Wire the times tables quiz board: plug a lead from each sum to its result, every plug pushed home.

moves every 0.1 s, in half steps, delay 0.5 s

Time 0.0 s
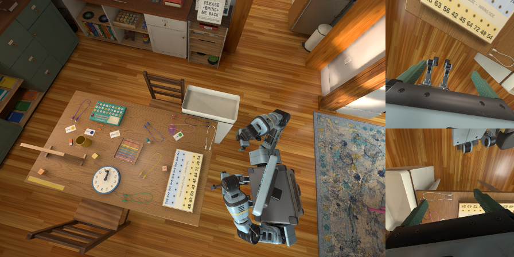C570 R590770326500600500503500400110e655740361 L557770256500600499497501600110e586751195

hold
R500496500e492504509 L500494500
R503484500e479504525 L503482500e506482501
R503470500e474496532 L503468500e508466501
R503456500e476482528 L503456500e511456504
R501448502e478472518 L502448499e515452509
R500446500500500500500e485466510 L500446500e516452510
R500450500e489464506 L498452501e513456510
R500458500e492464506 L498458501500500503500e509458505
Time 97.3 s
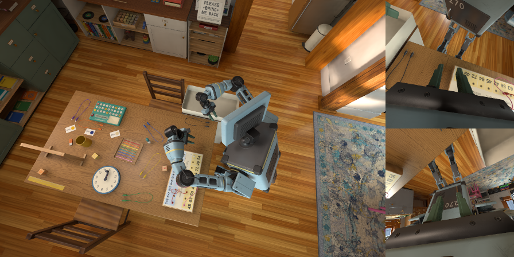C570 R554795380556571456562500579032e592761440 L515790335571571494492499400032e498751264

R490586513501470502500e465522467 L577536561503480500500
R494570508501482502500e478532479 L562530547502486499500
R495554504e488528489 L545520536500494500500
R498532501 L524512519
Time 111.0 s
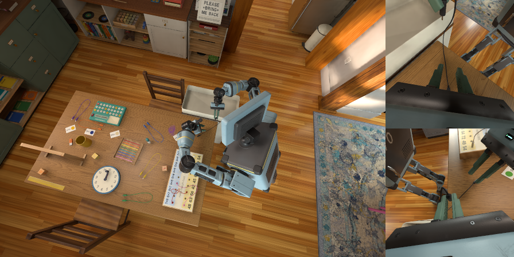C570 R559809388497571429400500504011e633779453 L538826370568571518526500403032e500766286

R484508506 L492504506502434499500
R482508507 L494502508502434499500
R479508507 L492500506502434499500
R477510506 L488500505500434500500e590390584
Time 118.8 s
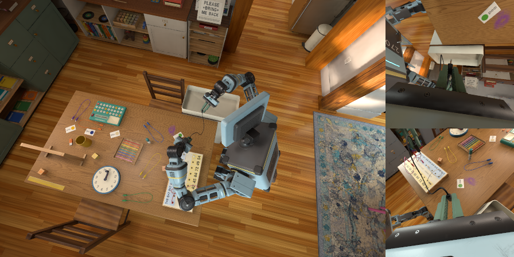C570 R527769383450571450429500571011e615759450 L505769330541571558418500558012e500765233

B501500572
B501500576
B500500579
B500500581
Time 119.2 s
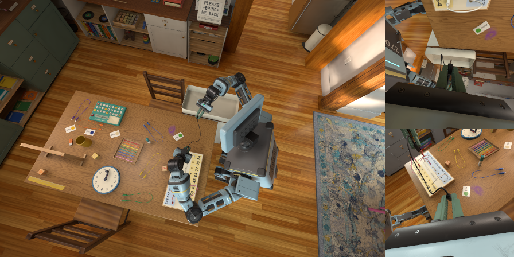C570 R516769368458571443420500560011e596759448 L503769312532571563411500545012e510765217

B500499582
B500499582
B500500580
B501500577
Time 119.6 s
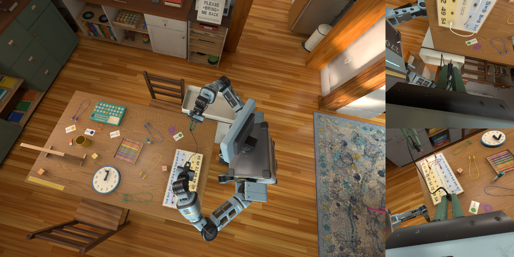C570 R505769343471571435409500541011e566759439 L504769286517571569403500525012e531765195

B501500573
B500499569
B500499563
B500500556
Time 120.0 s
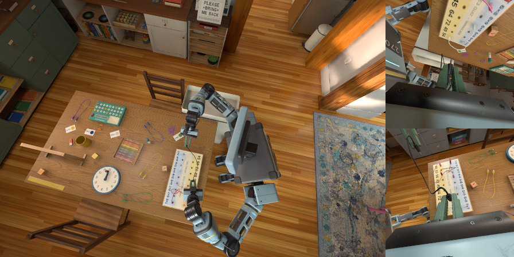C570 R500769313488571430401500517011e536759421 L512769257500571571400500500012e561765176

B500500548
B500500540
B500500531
B500500521
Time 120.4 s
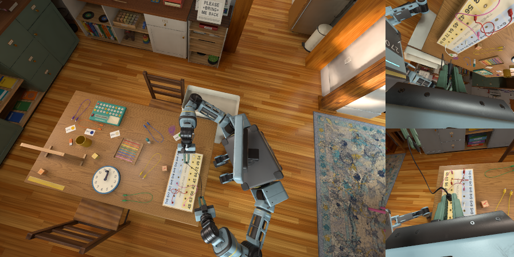C570 R501769286503571430400500496011e512759399 L525769234485571569402500479012e591765166

B500500511
hold
hold
hold
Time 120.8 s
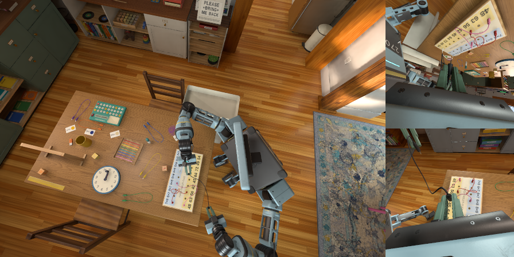C570 R505769270513571431402500482011e499759381 L536769221476571566406500466012e612765162

hold
hold
R500514497 L477502506
R501530494 L450506515
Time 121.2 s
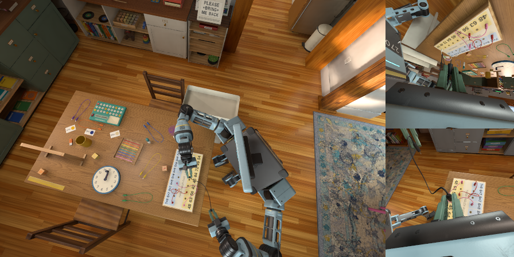C570 R506769266515571431402500479011e496759376 L538769219474571566407500463012e618765162

R498546491 L421512524500494500500
R497556490500502500500 L404516528500488500500
R497566487500508500500 L395524530500484500500
R497574484500514500500 L392534530500480500500
R496578483500518500500 L392546530500478503500
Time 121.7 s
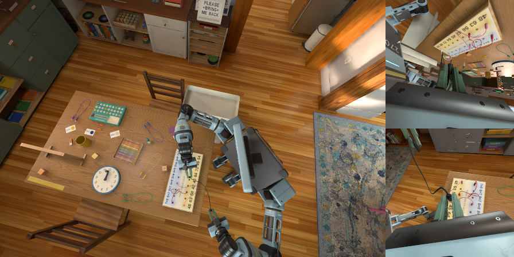C570 R506770266515571431402500479011e496759376 L536769219474571566407500463012e616765162

R496578483500518500500e497518497 L397556526500476503500e445508537
R497578484500518500500 L405568524500476500500
R497578484498518501500 L414576522500478500500
R496580485500518500500 L424590518500478500500
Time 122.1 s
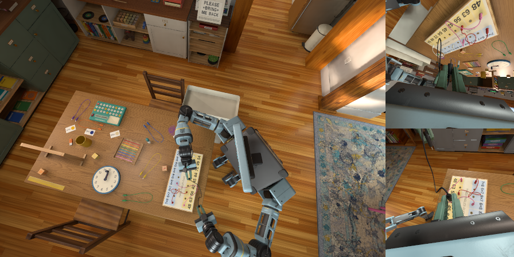C570 R505782264513571431402500482011e496764376 L517773225470571564410501457012e601765169

R496578485500516500500 L436598514500478503500
R497576484501510502500 L451608510500478503500e483544517
R499572483e496530483 L461610506500480500500e487544516
R497564487500502500500e499526486 L474608503500488500500e491550515
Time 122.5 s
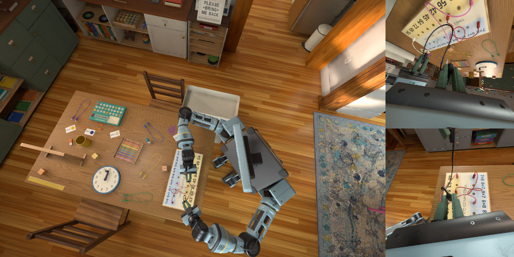C570 R505798260504571430400500495011e495769375 L495784230460571558418500443012e588767177

R500554490e498524488 L484600503e496550514
R501544492 L493582501
R499534493 L498560501
R500518497 L500532500
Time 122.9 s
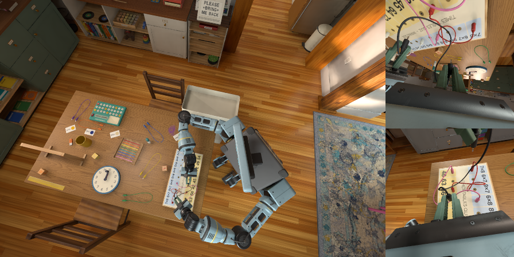C570 R504815257497571429400500505011e494777372 L482805234451571551427500431012e582776183

R500506500
hold
hold
R502506499503500500500 L497506503499500498500
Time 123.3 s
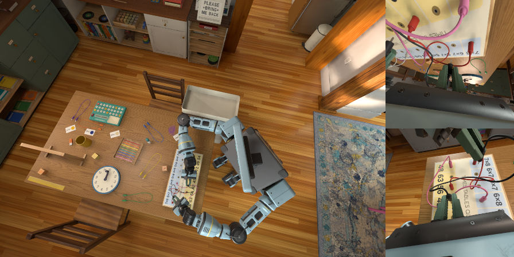C570 R504827254496571429400500506011e494782369 L478826235449571549431500428012e580786186

R502514499504500502500 L495514507497500497500
R502520499 L497518505497500497500
R500520500 L498520501
R500516500 L500518500
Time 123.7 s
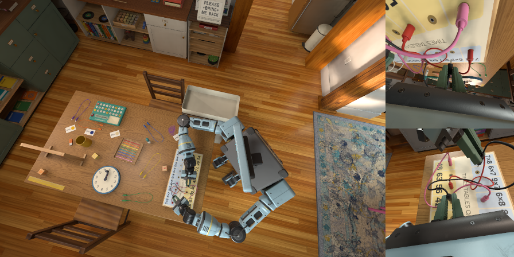C570 R504830254496571429400500506011e494783369 L478830235449571549431500428012e580788187

R498514501 L500514500
R500512500 L500510500
R500510500 L500510500
R500510500 L500510500
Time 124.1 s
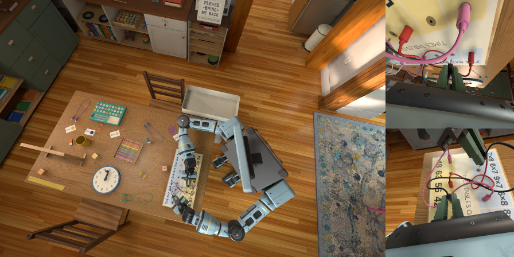C570 R505833254496572431400499506011e494784368 L477832235450572548431500428012e579789188

R501512502 L500510500
L500508500
hold
hold
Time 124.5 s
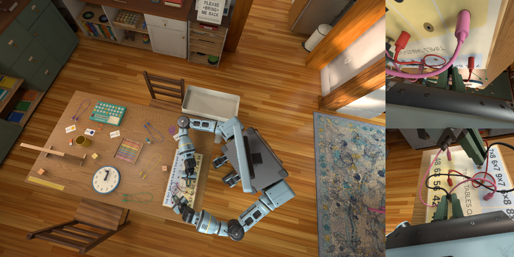C570 R505835254495572431400499506011e494786368 L477835235450572548431500428012e579790189

R500510500 L500512500
R500514500 L502518499
R501516502 L502522499
R501520502 L502524499
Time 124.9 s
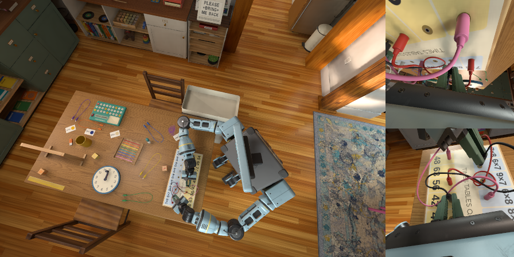C570 R504837254495571430400499506011e494787368 L477836235450572548431500428012e579791189

R501522502 L502530499
R501524502 L503534497
hold
L502526499
hold
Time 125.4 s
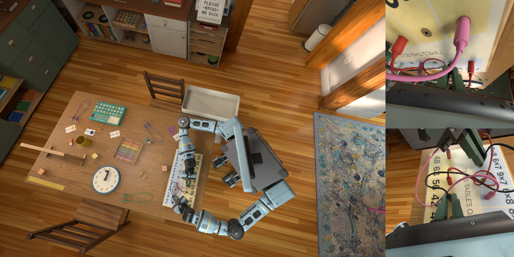C570 R505838254495571430400499506011e495788368 L477838235449572548431500427012e579792189

hold
R501508502e496488495 L502510499
R501498502e496484495 L502498499
R501494502 L502494499
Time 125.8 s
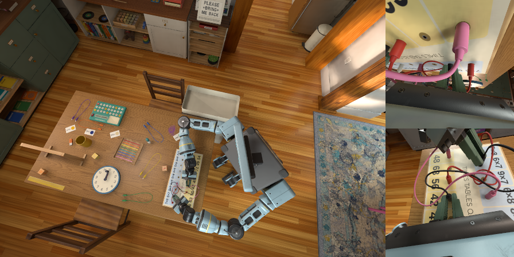C570 R505839254495570429400499506011e495789368 L477839235448571548431499427012e579794189

hold
hold
hold
R501500502 L501498502
hold
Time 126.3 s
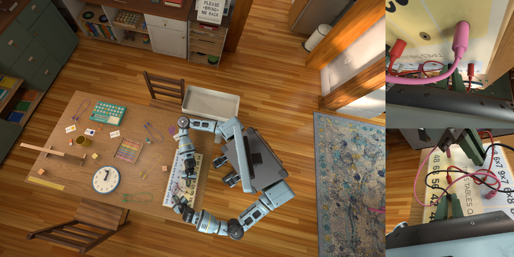C570 R505839254495571430400499506011e494788368 L477839235450572548431500428012e579793189

hold
hold
R500500500500500500500 L500500500
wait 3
R500500500500500500511 L500500500500500500510
hold
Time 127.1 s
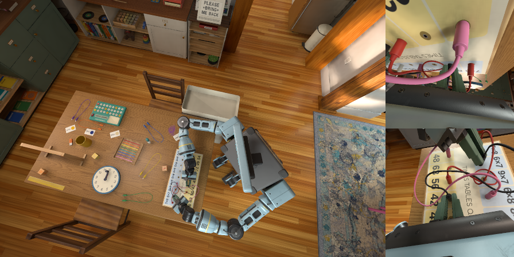C570 R505839254495572430400499506011e494787368 L477839235450572547431500427012e579792190

hold
hold
hold
hold
hold
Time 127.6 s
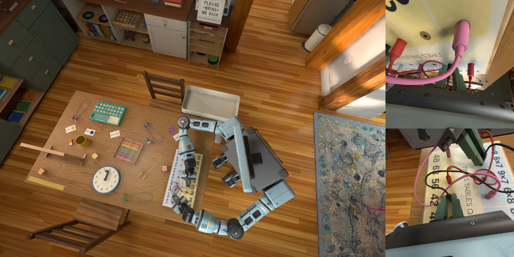C570 R505839254495572430400499506011e494788368 L477839235450572548431500428021e579793190

hold
R500496503 L503494497
R502486512502500499500 L516474484
R502476522 L531452469
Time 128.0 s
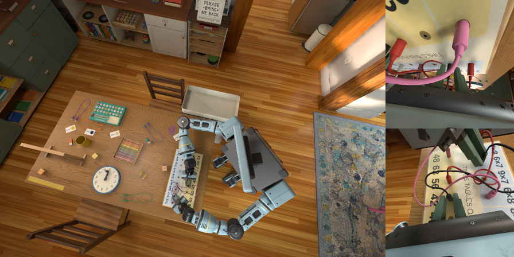C570 R505839254495572430400499506022e494788368 L477839235450572548431500428022e579792190

R504468530 L545434455497504497500
R504462536 L553428451494510492500
R503454544 L545436460487522487500
R504448549 L537450472478536482500
R501442548500498500500e518464550 L533452478469546479500
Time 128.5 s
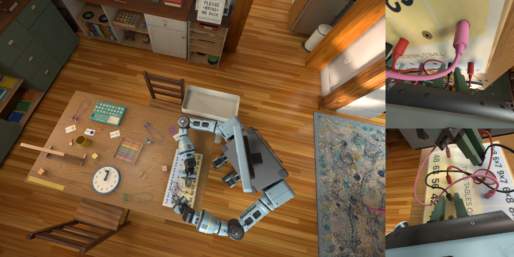C570 R504838255496572431400500506022e495787369 L478837234450572548431500428022e580792188

R500440544500498500510e518462547 L535446476464550478510
R498436535499498498500e518466537 L537444472461552481500
R493434529499496498500 L540448467458554483500
R485434528 L542454460456554487500e489432522
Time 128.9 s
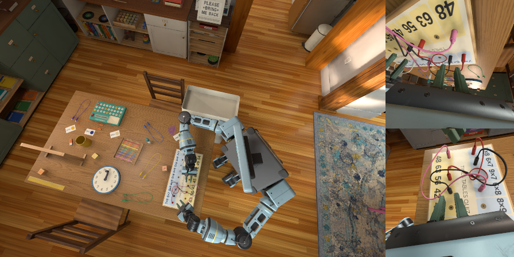C570 R505829262496572431400500506022e496782377 L488823225457577547426500433022e586783180

R477438532500496500500 L546462452455554493500
R471444540500496500500 L548464448455554499500
R467454545500496500500 L546468446454552501500
R463458549 L545468447455552506500
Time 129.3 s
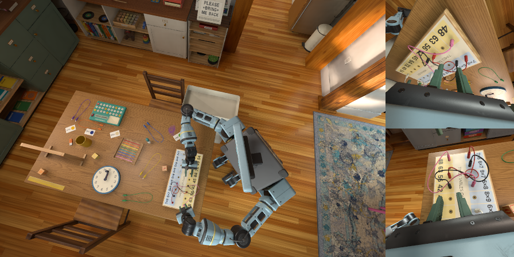C570 R505816272496572430400500505032e500775387 L496812219485592536407499463032e579770185

R462462552499496498500 L545470447456552510500
R461464553 L542472447457552514500
R461468553498498501500 L540472448461552519500
R462470552498498501500 L539470450464552522500e584480448
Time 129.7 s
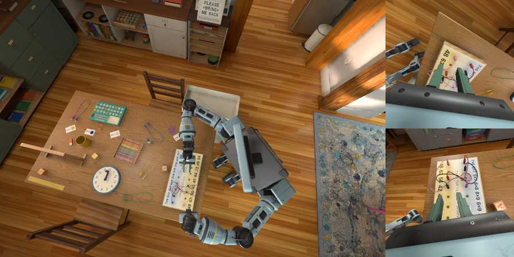C570 R500803279498572430400500502032e504770394 L506803210499600507400499503032e580758186

R464472548500496500500 L539470453465552526500e596490447
R468476542 L537472457469550528500e603502449
R472482536500498500500 L535476458473548527500
R477486529 L532476463479540525500
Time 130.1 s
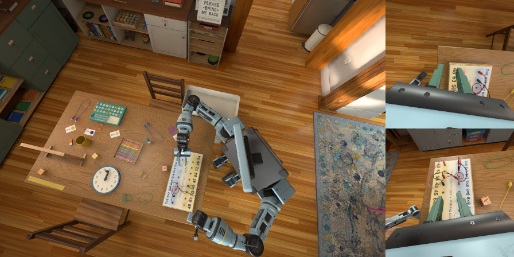C570 R492795290500571430400500500032e510769402 L515796198488596476409500542032e591752178

R484490521 L527480473485530523500
R490494513 L514490486492516512500
L505498496
hold
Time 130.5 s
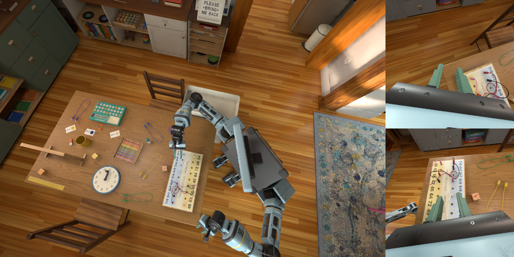C570 R484789300501571429400500498032e515769407 L523790188459583462432499573032e611750167

hold
hold
B500500495
B501500488
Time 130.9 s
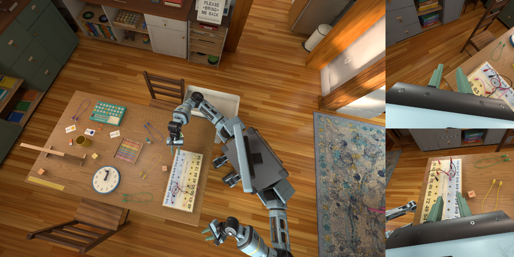C570 R480786305502571429400500497032e516769409 L529786182439570465450500587032e628754161

B502500479
B502500471
B503499463
B504499456
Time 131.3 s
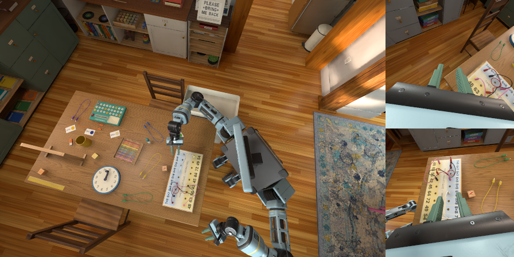C570 R480786305502571429400500498032e516769409 L529786182439571464450501587032e628754161

B504499449
B504499442
B505499436
B505499431
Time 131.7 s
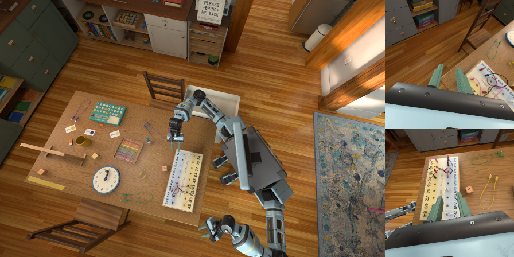C570 R480786313497571429400500503032e521769414 L522786188437571468455500589032e619754161

B506499427
B506499424
B506499421
B506498418
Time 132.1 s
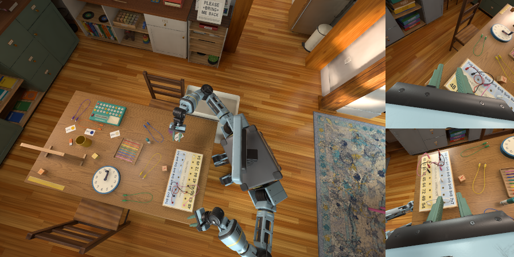C570 R481786334487571431402500518032e537769428 L504786204433571478469500595032e596754163

B507498416
B507499416
B507499417
R500500497 B506499418
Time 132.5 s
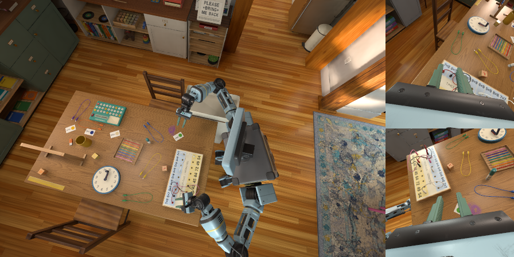C570 R488786363472571435408500539032e563769443 L482786231430571493490501600032e564754171

B506498420
B506498422
B506499426
B505499431
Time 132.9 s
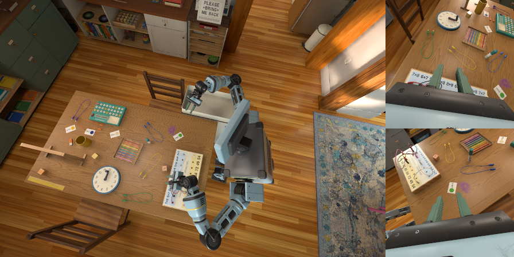C570 R504786395457571444420500561032e596769453 L465786268430571510515501599032e530754190

B505499436
B505499442
B504499448
B503499455
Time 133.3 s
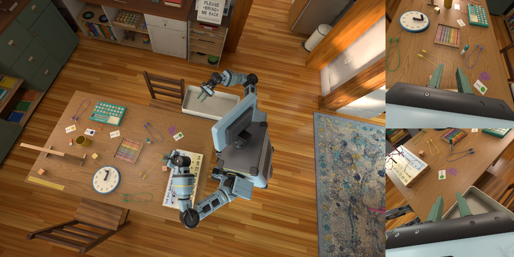C570 R526786420445571456437500578032e630769455 L458786306435571527538501592032e502754215

B503500462
B502500470
B502500478
B501500487
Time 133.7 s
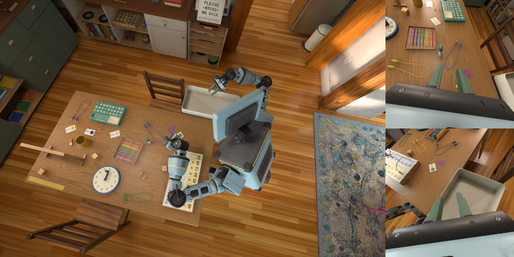C570 R548786436437571467454500589032e656769450 L460786338441571539556501583032e485754240

B500500495
hold
hold
hold
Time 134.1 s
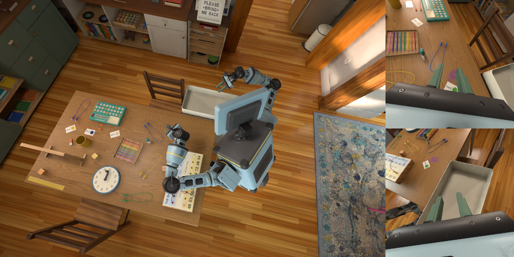C570 R562786444434571475464500593032e672769444 L463786356446571546565501576032e477754256

hold
L480510511
L458522524
L435538538
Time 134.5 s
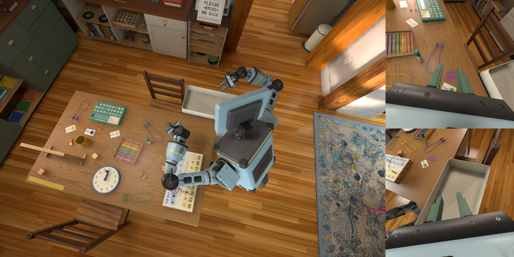C570 R565786445433571476466500594032e675769443 L464786360447571547567501574032e475754259

L420546545500502500500e493522532
L413552549e494520536
L411554550
L413558551501502502500
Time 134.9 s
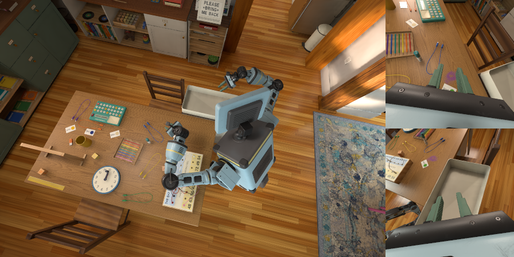C570 R565786445433571476466500594032e675769443 L463787361447571547567500575032e475754260

L413562551
L413568549500502500500e500534560
L417572548500502500500e505532563
L425576544
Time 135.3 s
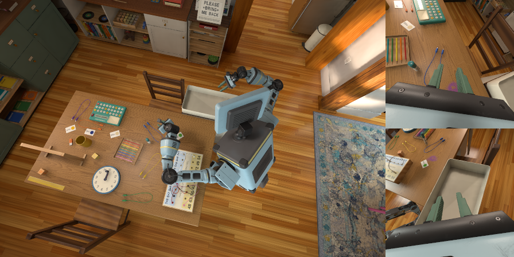C570 R565786445433571477466500594032e675769443 L444798371448571547567500574032e473759266

L431582542501502502500
L441592533
L455588527
L474576516
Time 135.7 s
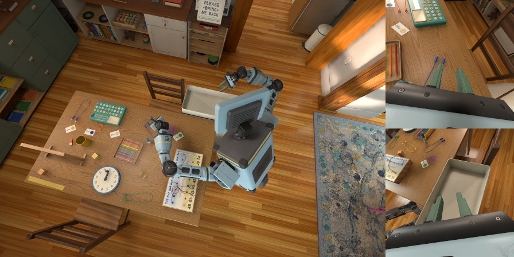C570 R565786445433571477466500594032e675769443 L426812381449571548568501573032e473766279

L488558507
L494530502
L498510501502502499500
hold
